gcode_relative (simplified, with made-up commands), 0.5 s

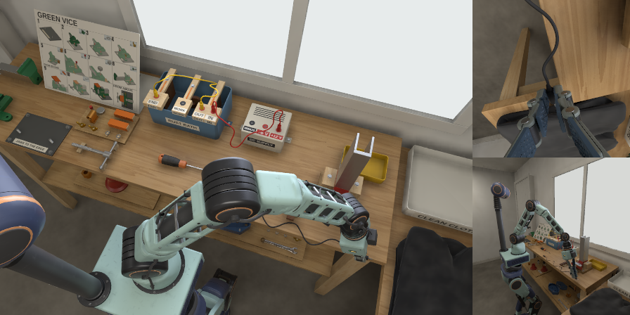R 250 -535 62, 1 -37 -93, 100 1 0, 11. Base. Camera -104 -283 1091, 46 16 -87, 31 -95 -1

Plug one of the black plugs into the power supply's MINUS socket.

G91 G1 X-24.8 Y14.0 Z95.4 A13.0 B0.0 C0.0 S0.0
